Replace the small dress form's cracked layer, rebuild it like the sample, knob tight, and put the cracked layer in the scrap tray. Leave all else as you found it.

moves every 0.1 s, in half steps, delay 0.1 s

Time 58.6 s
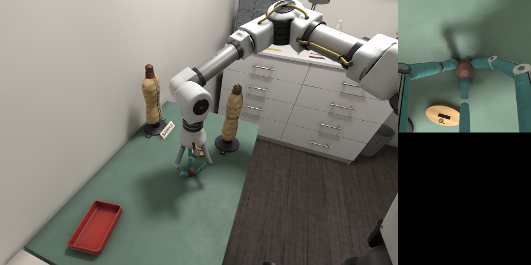C541 R503649365500600500407500536024t500481699i517509699m485509700e566537414

Rt500498500i502501500m499501500
Rt500498500i502501500m498501500
Rt500495500i504502500m495503500
Rm494503500
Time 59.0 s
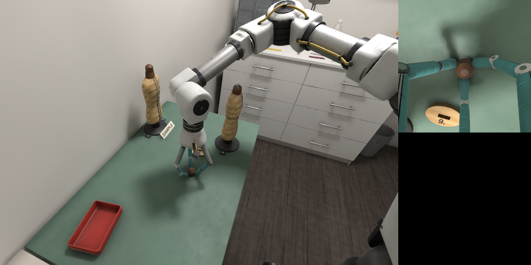C541 R503649365500600500407500536030t500478699i519511699m482510700e567537414

hold
Rt500499501i501501500
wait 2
R502486498t500494500i505503500m495503500
R502474498t500493500i506504500m494504500
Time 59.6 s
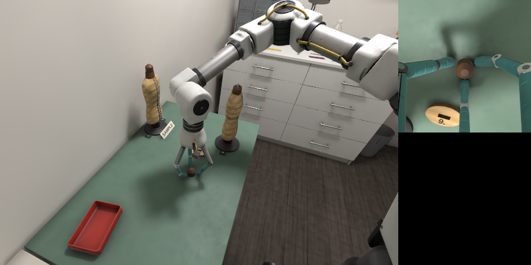C541 R503649365500600500407500536038t500475700i522512699m478513700e567537414

R502456496
R502440498t500499500i501501500m499501500e516472506
R508416506t500495500i505502500m496502500
R518394516t500490500i509505500m491505500
